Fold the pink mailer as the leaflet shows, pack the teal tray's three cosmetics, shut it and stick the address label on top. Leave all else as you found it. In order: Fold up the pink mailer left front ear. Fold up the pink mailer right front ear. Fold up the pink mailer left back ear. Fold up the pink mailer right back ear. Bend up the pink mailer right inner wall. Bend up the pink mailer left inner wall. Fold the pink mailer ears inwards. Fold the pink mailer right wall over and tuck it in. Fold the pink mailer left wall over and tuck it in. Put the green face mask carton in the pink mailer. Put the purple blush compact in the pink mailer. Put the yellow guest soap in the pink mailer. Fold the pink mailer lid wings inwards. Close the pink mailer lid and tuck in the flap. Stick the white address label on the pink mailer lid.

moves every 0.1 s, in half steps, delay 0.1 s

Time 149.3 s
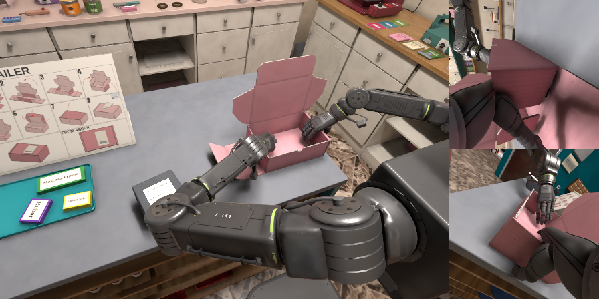C548 R591671416494600501404495474032t513517604i518561605m504562605r489562602l476564591e681619391 L538669403476574563407500464080t514525597i518411604m503410605r490410602l477415588e482626311

R502482497495500497500 L499470497487496494500t500491504
R505462493495500494500 L498438496471492485500t500491504
R503436495497502493500 L496412492460490480500t499493503
R501416496500500493500 L493404485454488478500t499496502
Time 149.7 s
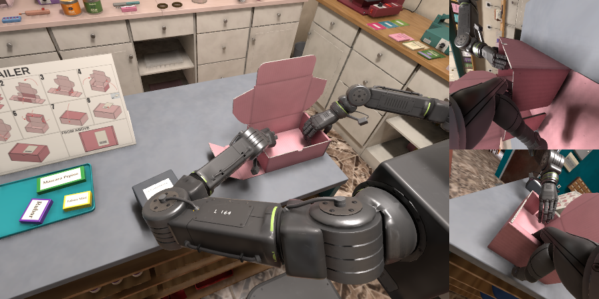C548 R591667415496600499404496474032t513517604i518561605m504562605r489562602l476564591e681618391 L538664403478580556408501461080t514514602i518411604m503410605r490410602l477415587e481624312

R490412493502502494500 L479414464454484478500
R476418488501502496500 L462432439457478478500
R449442479501504496500 L438456411463470479500t499499500
R422468468499508497500 L419476385468464483500
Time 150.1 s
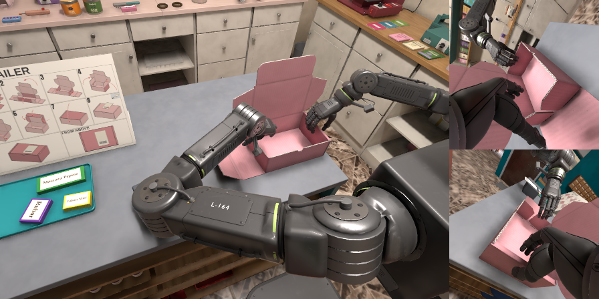C548 R589654415499600500403499475032t513517605i518561605m504562605r489562602l476564591e680613393 L534652396484593533412502452080t513511603i518411604m503410605r490410602l477415587e477614314

R407498462501508498500e429506529 L406490369470462484500
R405518461500510500500 L400496360470460487500
R427544469 L398498359470460487500
R452566479 L400500360470460487500
